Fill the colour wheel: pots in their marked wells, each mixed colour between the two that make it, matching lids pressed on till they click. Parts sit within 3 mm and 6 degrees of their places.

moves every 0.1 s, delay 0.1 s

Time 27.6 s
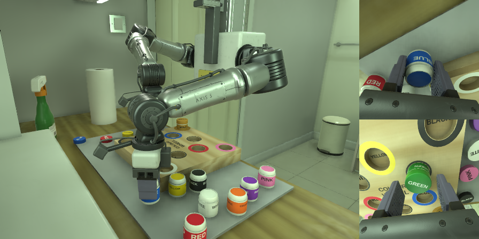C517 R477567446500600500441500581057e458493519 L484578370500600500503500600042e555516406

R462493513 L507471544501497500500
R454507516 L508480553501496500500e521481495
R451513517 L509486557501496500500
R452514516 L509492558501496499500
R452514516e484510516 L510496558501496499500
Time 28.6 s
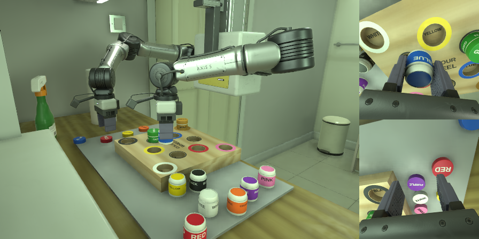C517 R432574459500600500441500581057e440500535 L491566423500600499490501599042e568503403

R452515516 L509505558501496500500
R455515515 L509506555501496500500
R458514514 L508507552501497499500
R465512511 L506507543500497499500
R474511508 L504508531500498500500
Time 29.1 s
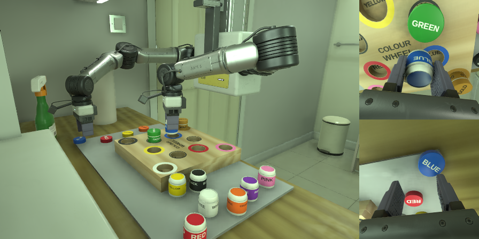C517 R408581466500600500441500581057e437510539 L494569451500600500483500599042e560502405

R485508505 L503507518
R494504502 L502504508501499500500
hold
hold
hold
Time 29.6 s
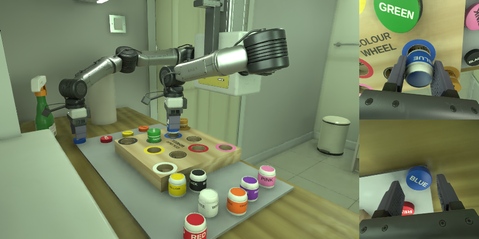C517 R403584468500600500441500581057e437515538 L495571458500600500481500598042e555504406

hold
R500507499e503501497 L501505500
R499514499 L501510499
R500516500 L501514500
R501513500500500500482 L500514500
R500507500 L500512500e496503502
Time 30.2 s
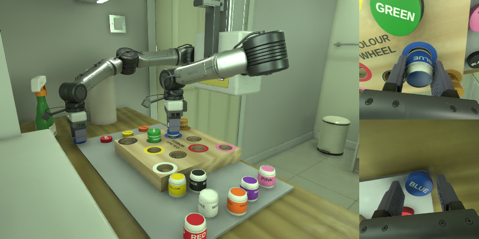C517 R402588468500600500441500581057e438517537 L495574458500600500481500598042e554506406

L500509500
L499505500
L500502500
hold
R500500500500500500490 L500501500500500500512
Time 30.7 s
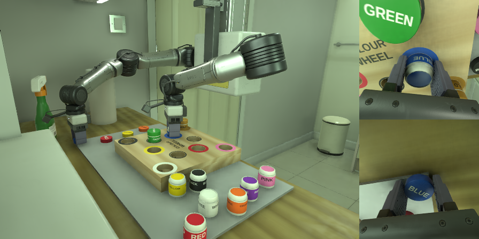C517 R403590468500600500441500581046e438519537 L495578458500600500481500598042e553507406

R501500500
hold
hold
hold
hold
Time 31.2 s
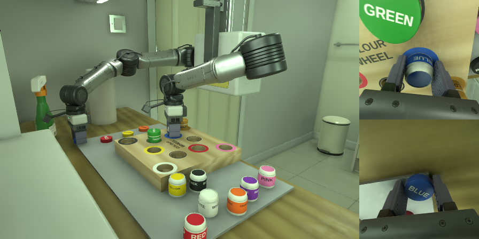C517 R403590468500600500441500581045e438519537 L495578458500600500481500598049e553507406

R501499500 L500498500
R505493499 L500490500
R512487498 L500479500
R523482496 L501467499
R534482495 L503461495
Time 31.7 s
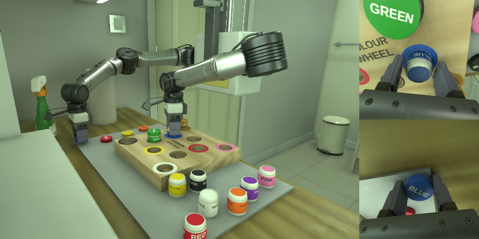C517 R405587467500600500441500581045e437516538 L495575458500600500481500598054e554505406

R542482494e498472505 L512472479
R547484493e501473501 L522488462
R548486493e503476500 L529501452
R549486493e505477498 L529505451
R548487494 L527507452
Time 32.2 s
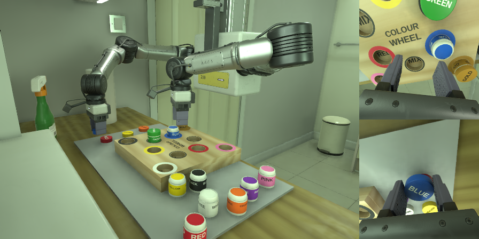C517 R426579465500600500441500581045e436503541 L503564445500600500481500598054e571501403

R548487493 L527507452e548507497
R549488492 L528507452
R550488492 L528507452
R549489493 L528508452
R548490494e515485485 L527509453
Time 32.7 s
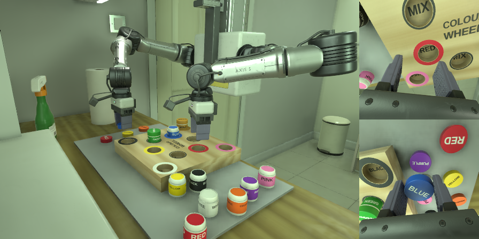C517 R451572462500600500441500581045e441493537 L518567421500600500481500598054e596505402

R548489493e517484484 L527509453
R549490493e518486483 L527509452
R549491492e519489482 L527508452
R549493493 L527509453
R546494494 L525509457
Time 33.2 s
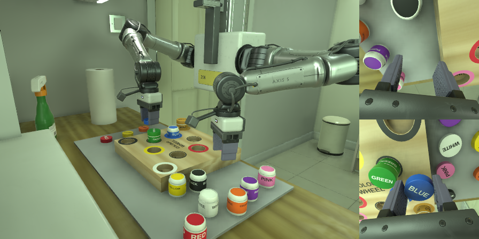C517 R476567460500600500441500581045e450486529 L533572397500600501481499598054e613510405

R540497494 L522508462
R530502496 L517508470
R521506497 L512507478
R510505499 L506504489
R503502499
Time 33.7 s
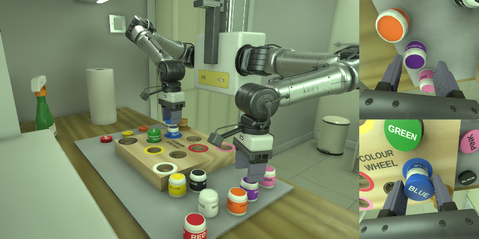C517 R494567458500600500441500581045e458485522 L544576380500600500481500598054e619513407

hold
L499500500
R500501500 L500501500
R500505500 L499506500
R499510500 L499512501
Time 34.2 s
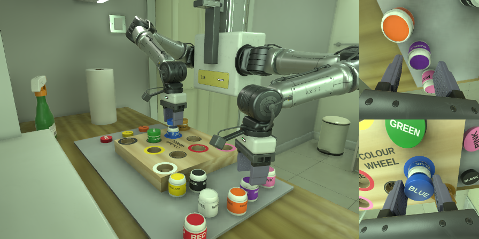C517 R495567458500600500441500581045e458485521 L544576379500600500481500598054e619513408

R499514500e502505496 L499517501e495499498
R499515500 L500519500
R500515500 L500515499
R500512500 L500511500500500500487
R500506500 L500505501
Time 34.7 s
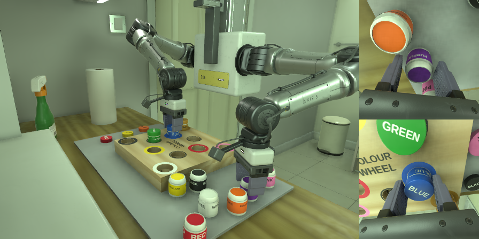C517 R495573457500600500441500581045e459488520 L544584379500600500481500598054e617513407

R500503500
R500502500
R500502500500500500511 L500500500
L500500500500500500492
L500500500
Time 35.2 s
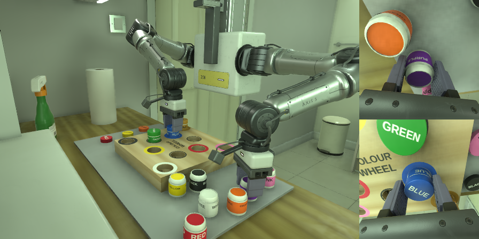C517 R495573457500600500441500581045e459488520 L544585379500600500481500598043e616513407

L500500500
L500500500500500500493
L500500500500500500504
R500498500 L500499500
R500492500 L499491503
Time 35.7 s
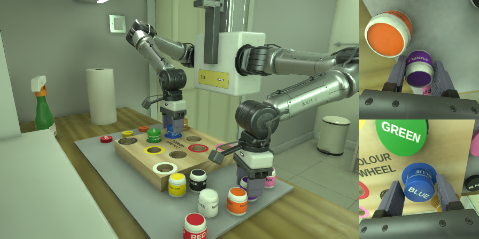C517 R495574457500600500441500581056e459489520 L544585379500600500481500598043e616513407

R499485500 L497483508
R496477501 L492477519
R489473502 L487476530
R477480503e491489513 L484479541
R467492504 L482484546
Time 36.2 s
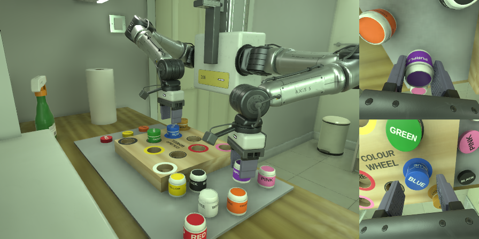C517 R492564458500600500441500581056e457484523 L540576388500600500481500598043e618512407

R462503504 L481488548
R461509505 L481492549
R460511505 L481494550e479493494
R461512505 L480495550e472490494
R461512504 L480496550
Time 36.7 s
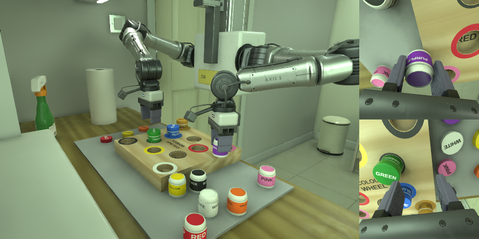C517 R472566460500600500441500581056e449486529 L530571413500600500481500598043e611510405

R462513504e489512510 L481496550
R462511505 L481496550
R462513504 L481498548
R465514504 L482500546
R470513504 L484501542
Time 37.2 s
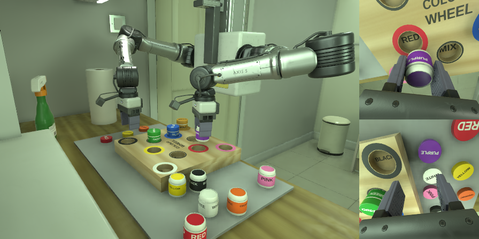C517 R453573461500600500441500581056e443493535 L519569438500600500481500598043e592505402

R479513503 L488504531
R486511501 L492505521
R494507500 L496504511
hold
R500500500
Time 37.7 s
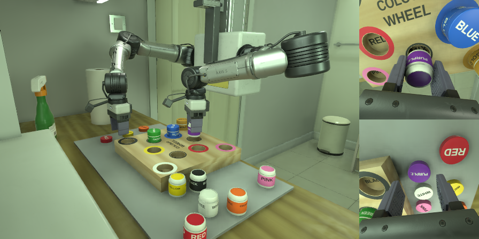C517 R445578462500600500441500581056e440499536 L514571450500600500481500598043e577505401

R500500500
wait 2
R500508500 L500504500
R500517500 L500509500
R501524500e502512494 L501513500e497503500
R501524500 L501514500
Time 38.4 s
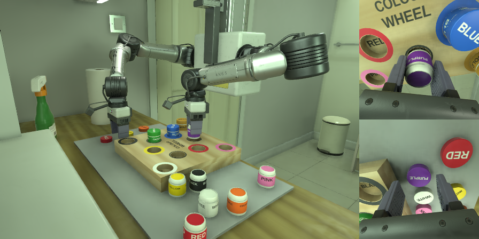C517 R445582462500600500441500581056e440501536 L514573450500600500481500598043e577506401

R500520499 L500512499
R500515500 L500510500
R500507500
L500502500
hold
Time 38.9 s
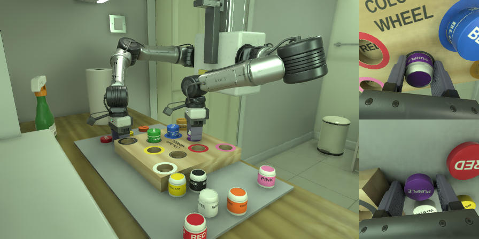C517 R445590462500600500441500581056e441506534 L514578450500600500481500598043e576508401

R500500500500500500480 L500500500500500500512
hold
hold
hold
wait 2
R500498500 L500499500
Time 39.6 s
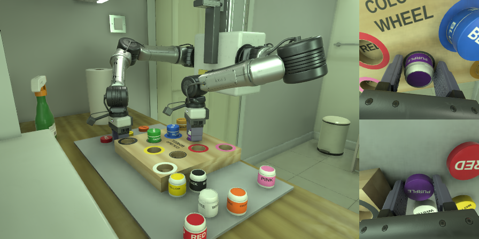C517 R445590462500600500441500581045e441506534 L514578450500600500481500598055e576508401

R500490500 L500492500
R500480500 L500482499
R502466499 L499470498500501500500
R507458498500498500500e502472504 L500464494500502500500
R521458495500496500500e507469499 L499471479500504500500
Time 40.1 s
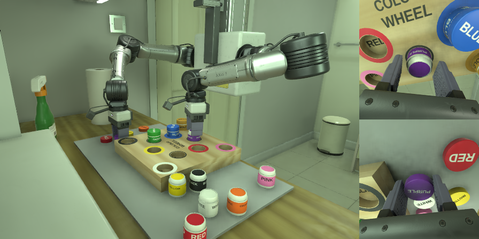C517 R445582462500600500441500581045e440502536 L514572449500600500482500598055e577505401

R536464492500493500500 L500485462500507500500
R548475490501491500500 L500500452500509500500
R553485489501490500500 L500508451500510500500
R555493489500490500500 L499512451499511500500e518505500
R555497488500490500500e521494478 L499512452499510500500
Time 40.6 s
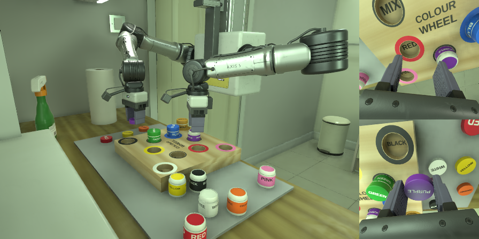C517 R463567458500600500431499573045e446490532 L514565431500600501494499600055e589504401

R555500488500490499500e523496476 L499512451499510500500
R556502488500490499500e524498476 L499512451500510500500
R555503488500490500500e526501475 L499512451500510500500
R554503488500490500500e527502476 L499512452499510500500
R551502489500490500500 L499511455499510500500
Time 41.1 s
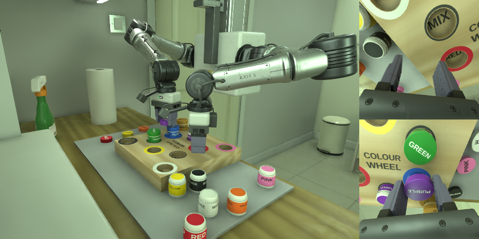C517 R492566453500600500420499560045e458488520 L514571407500600501512499599055e594507402

R546502490500491500500 L499510460499509500500
R536502492500493500500 L499508469500506500500
R526501495500495499500 L499506478500504500500
R513500498 L499503489
L499501496499501500500
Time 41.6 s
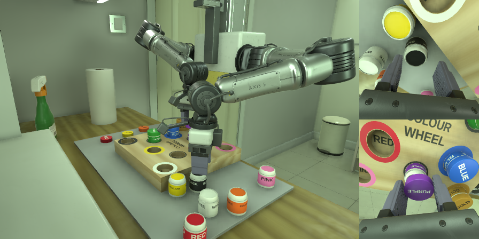C517 R513567450500600500412500548045e470490512 L515576388500600501525499597055e593509401

hold
hold
R499506500 L500507501
R499511500e497511499 L499513501
R500515500e495517499 L499519501
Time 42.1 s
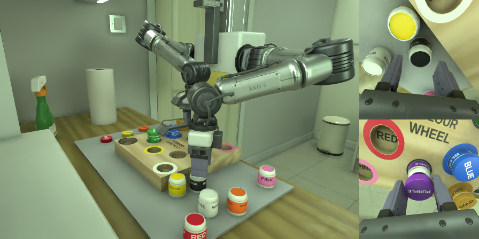C517 R514568449500600500412500547045e470491511 L515577387500600500526500597055e592509401

R500515500e496517498 L499518500
R500515500e497516498 L500516500
R500512500e497514499 L500511500500500500487
R500507500 L501506500
R500503500 L501502500
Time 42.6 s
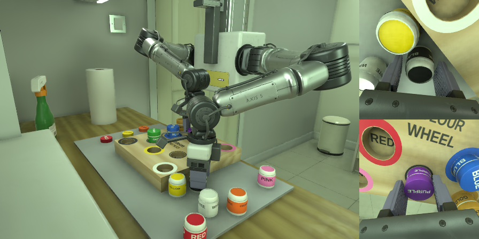C517 R514573449500600500412500547045e468498510 L514585387500600500526500597055e590512401

R500502500
R500502500500500500512 L500499500500500501488
hold
L500499500500500500500
L500500500500500500493
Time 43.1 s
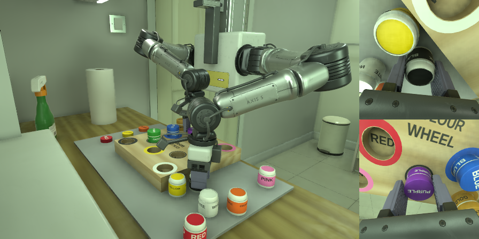C517 R514573449500600500412500547045e468498511 L515586387500600500526500597043e591512401

hold
R500500500 L500500500500500500504
R500495500 L500494500
R500487500 L500485500
R499478502500499500500 L498473501
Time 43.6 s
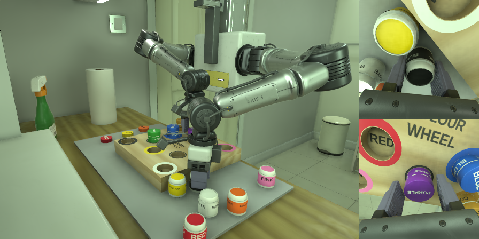C517 R514573449500600500412500547057e468498511 L515585387500600500526500597043e591512401

R497470506500497500500 L496463504e503484501
R492471514500494500500 L488460513500499500500
R486480526500490500500 L477466524500497500500
R483491535500486500500e474486525 L468477533500496499500
R481497539500484500500e473488527 L463485538500496500500
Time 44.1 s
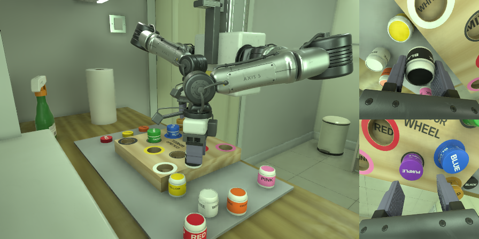C517 R511561455500600500408500540057e462491516 L510568392500600499524501597043e590506401

R481499538500484500500 L462492540500496500500
R481501537500484500500 L463498540501496500500
R481503538501484500500 L463501540501496500500
R481504538501485500500 L462502540500496500500e457497509
R482508537501485500500 L462503540500496500500e455495512
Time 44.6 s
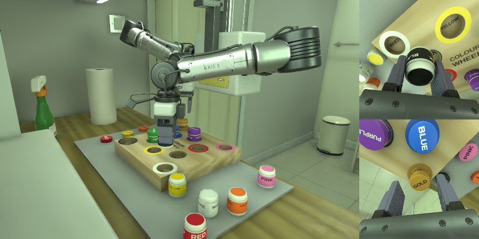C517 R500561474500600499401500512057e448487531 L490565411500600500517500599043e570503402

R482513535500485500500 L462504539500495500500
R484521533500487500500e483507524 L462505539500495501500
R486529529500489500500 L463506540500496501500
R490534522500491500500 L464506538500496501500
R493536514501494500500 L467507534500496500500
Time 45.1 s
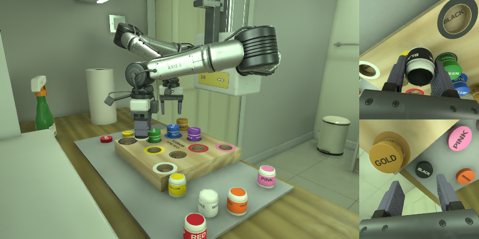C517 R491569491500600499401500488057e438490543 L470567431500600500509500600043e547502409

R496532507500497500500 L474508527500497500500e469503518
R498526503500498500500 L481509520500498500500
R500516501 L489507512
R500507500 L495505505
hold
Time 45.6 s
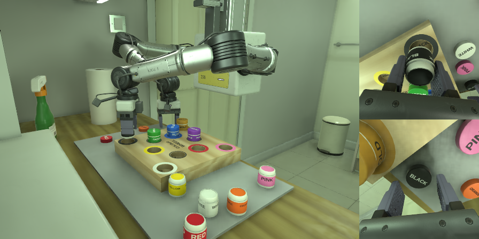C517 R489584495500600500402500482057e435499544 L458571443500600500504500600043e532505417

hold
R500500500 L500499500
R500504500 L500502500
R500511500 L501507500
R500515500 L501512499
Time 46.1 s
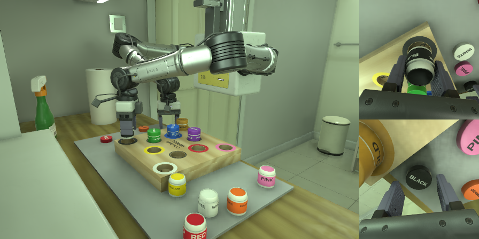C517 R489584495500600500402500482057e435500544 L457571444500600500504500600043e532505417

R500514500 L501513499
R500510500500500500482 L500513500
L500511500
R500501500 L500507500
L500503500
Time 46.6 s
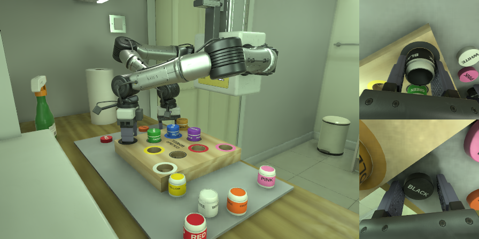C517 R489590495500600500402500482057e435504542 L458578443500600500504500600043e531509417

hold
hold
R500500500500500500490 L500500500500500500512
hold
hold
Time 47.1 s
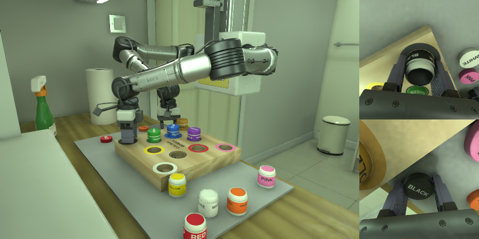C517 R489590495500600500402500482045e435504542 L458579443500600500504500600043e531509417

hold
hold
hold
R500496500e501494500 L500494500
R500490500 L500485500e501490500
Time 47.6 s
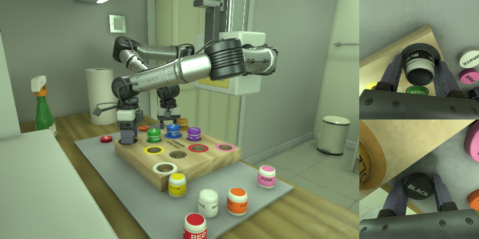C517 R489590495500600500402500482045e435504542 L458579443500600500504500600055e531509417

R499482498 L500472498e504481499
R496476494500501500500 L501460496
R491474488500502500500 L507463484500499500500
R487476481500502500500 L516479466500497500500
R483481476500503500500 L523495451500496500500
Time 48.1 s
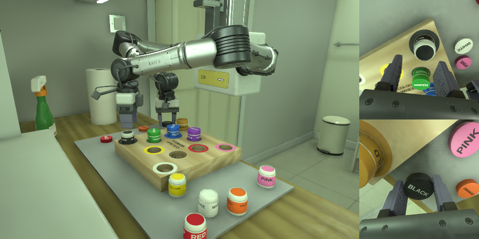C517 R487580492500600500401500483045e435498544 L460563439500600500503500600055e535501416

R482485472500504500500 L526503446500497500500e534502481
R480487472500504500500 L525506447500497500500e534503483
R480488471500503500500 L525507447500497500500e532505485
R480490471500503501500 L525507447500496500500e530507487
R480492470500504501500 L525508446500496500500e528507489
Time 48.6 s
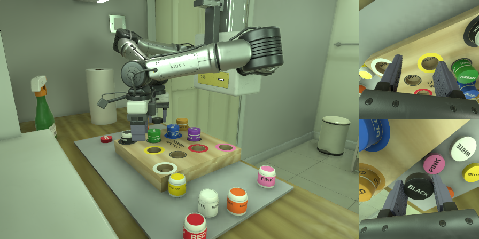C517 R477572478500600500401500489045e437495542 L473565413500600500497500600055e552503407

R480492471500504500500 L525508447500497500500e525507491
R479493471500504500500 L524507447500497500500e522506493
R479493471499504500500 L524507447500497500500e518507494
R479493470499504501500 L525507447500496500500e515507495
R479493470499504500500 L526508447499496500500e514506496
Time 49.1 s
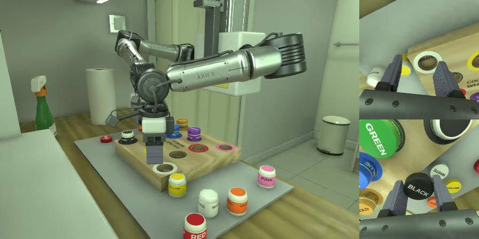C517 R468568462500600500400500496045e440497536 L487569386500600501491499600055e564506403

R480495470500504500500 L525508448499497500500
R480496472500504500500 L525507448500497500500
R482498474500503501500 L524508448500496500500
R485500478500503501500 L524508449
R489503484 L522508454499497500500
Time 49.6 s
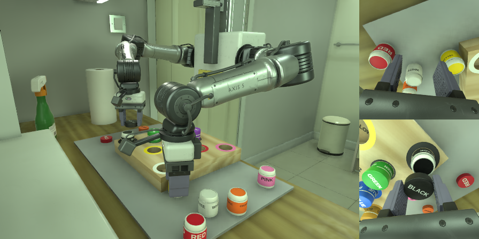C517 R458566448500600500400500503045e447502527 L500573360499600500485499599055e569511402

R493504491 L518508462e488507502
L512507472500498500500
R499501500 L507505482
hold
R500500500
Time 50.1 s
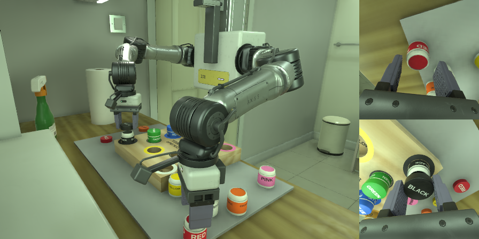C517 R456567444500600500400499504045e450504524 L508576344499600501482499598055e564515403

hold
hold
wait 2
L499500500
hold
hold
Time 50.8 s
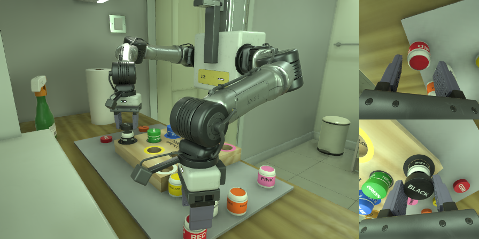C517 R456567444500600500400500504045e450504524 L508576344500600500482500598055e563515403

hold
R500503499497501500500 L500504500
R500505499496501500500 L500507500
R500508500497500500500 L500511500
R500509500 L500513500
R500512499 L500515500
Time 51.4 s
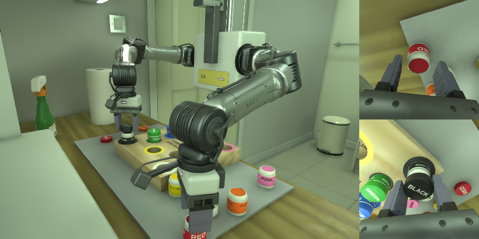C517 R456569444500600497400500504045e448505525 L508579344500600500482500598055e563517403

R500514500e501506499 L500515500
R500515500e502505498 L500512500
R500512500 L500509500500500499486
R500508501
R500504501
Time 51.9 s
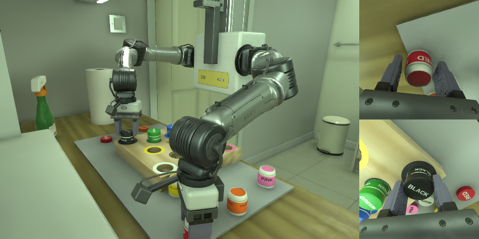C517 R456573444500600497400500504046e449507524 L508585344500600500482500598055e561521404

R500503501
R500503501500500500511 L501500501500500500488
hold
hold
L500500500500500500493
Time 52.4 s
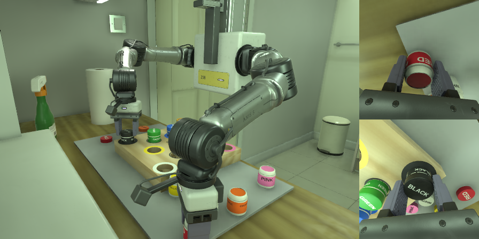C517 R456573444500600497400500504045e449507524 L508586344500600500482500598043e561521404

hold
L500500500500500500504
R500494499 L500495500
R500485499 L500486502
R496474503500502500537 L501474508
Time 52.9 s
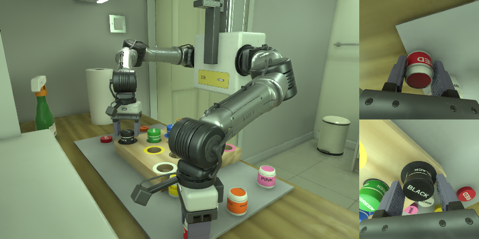C517 R456574444500600497400500504056e449507524 L508585344500600500482500598043e561521404

R489466510500505500500 L502466517e528473492
R480465520500508500500 L504465528e535471493
R472468528501512500500 L505471540e540475495
R467475534501514500500 L506480549
R465478536501516500500e482482535 L507486553
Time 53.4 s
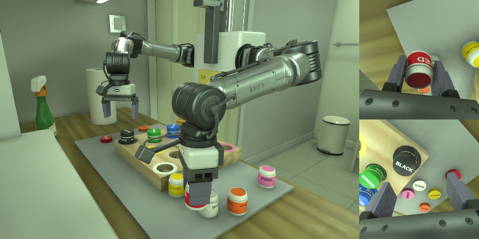C517 R448558451499600497401500515092e443497532 L509570355500600500482500598043e575509401

R463481537501516500500e483484535 L507492554
R462482537501516499500e485486535 L507496554
R462484537501516499500e486489535 L507498555
R462486537501517500500e488491534 L507501555
R462486538501517500500e489493534 L507502556500500500500
